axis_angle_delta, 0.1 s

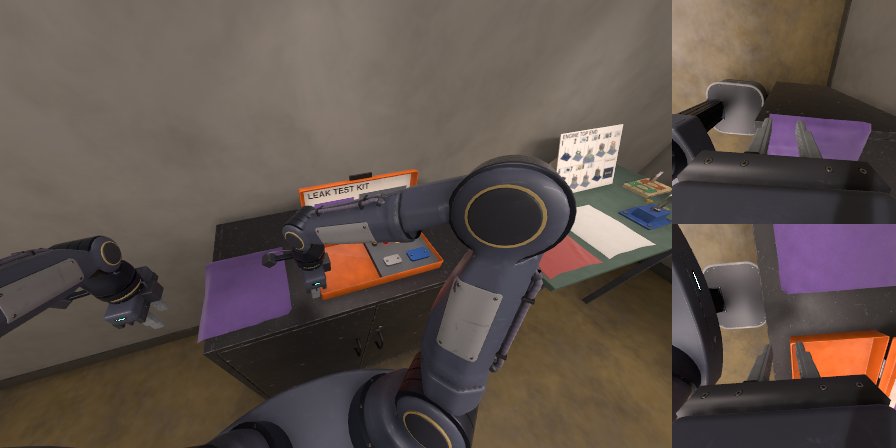R 359 -52 115, 0 0 -100, 100 1 0, 33. L 386 316 121, 0 -1 -100, 100 1 0, 34. Base. Camera 50 -22 651, 68 -20 -70, -28 -96 0

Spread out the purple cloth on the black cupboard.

right position: 0.4 5.0 -2.5; rotation: 0.55 0.03 0.84 0.3
left position: -1.4 -3.3 -2.9; rotation: -0.03 0.06 1.00 1.0
base: 0.0 0.0 0.0
